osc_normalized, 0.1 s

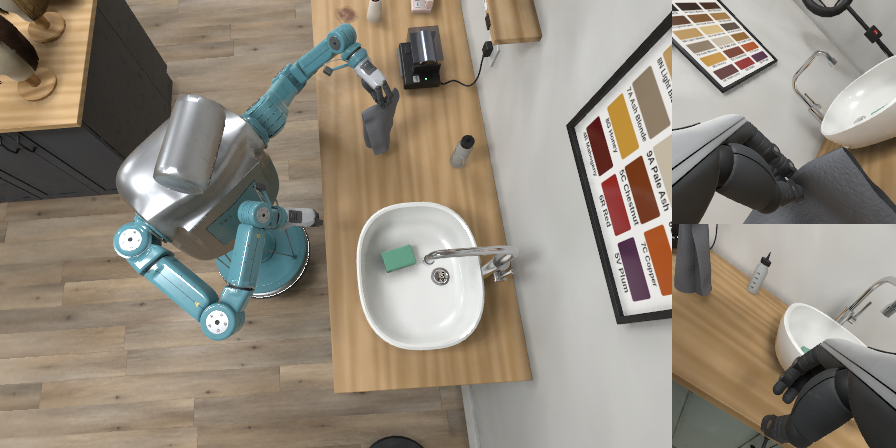R 312 116 1046, -7 12 -99, 76 65 2, 25, tips 15 26 124, 21 66 125, 4 67 125. L 261 532 1126, 51 -3 -86, -86 8 -51, 1, tips 15 -34 125, 22 -49 125, 3 -51 126. Camera 671 -85 2260, -22 20 -95, 75 66 -4

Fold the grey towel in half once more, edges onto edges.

[0.000, 0.000, 0.000, 0.000, 0.000, 0.000, 0.47, 0.000, 0.000, 0.000, 0.000, 0.000, 0.000, 0.000, 0.000, 0.000, 0.084, -0.006, -0.005, -0.010, -0.111, -0.007, 1.00, 0.000, 0.000, 0.000, 0.000, 0.000, 0.000, 0.000, 0.000, 0.000]
